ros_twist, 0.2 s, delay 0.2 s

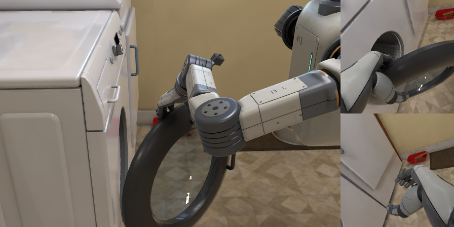R 154 -511 500, 90 -4 -42, -5 -100 0, 56, tips 15 11 124, 21 83 126, 4 82 125, -12 83 122, -27 84 109. L 356 -149 682, -19 -12 -97, -69 72 5, 63, tips 15 -8 124, 21 -86 126, 4 -86 125, -12 -86 122, -27 -88 109. Camera 426 801 1169, -3 -90 -44, -100 4 0

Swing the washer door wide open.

right_twist: {linear: {x: 0.000, y: 0.000, z: 0.000}, angular: {x: 0.00, y: 0.00, z: 0.00}}
right_gripper: {position: 0.056}
right_thumb: {thumb_x: 0.000, thumb_y: 0.000, thumb_z: 0.000}
right_index: {index_x: 0.000, index_y: 0.000, index_z: 0.000}
right_middle: {middle_x: 0.000, middle_y: 0.000, middle_z: 0.000}
right_ring: {ring_x: 0.000, ring_y: 0.000, ring_z: 0.000}
right_little: {little_x: 0.000, little_y: 0.000, little_z: 0.000}
left_twist: {linear: {x: -0.066, y: 0.147, z: -0.001}, angular: {x: -0.02, y: 0.03, z: -0.69}}
left_gripper: {position: 0.062}
left_thumb: {thumb_x: 0.000, thumb_y: 0.000, thumb_z: 0.000}
left_index: {index_x: 0.000, index_y: 0.000, index_z: 0.000}
left_middle: {middle_x: 0.000, middle_y: 0.000, middle_z: 0.000}
left_ring: {ring_x: 0.000, ring_y: 0.000, ring_z: 0.000}
left_little: {little_x: 0.000, little_y: 0.000, little_z: 0.000}
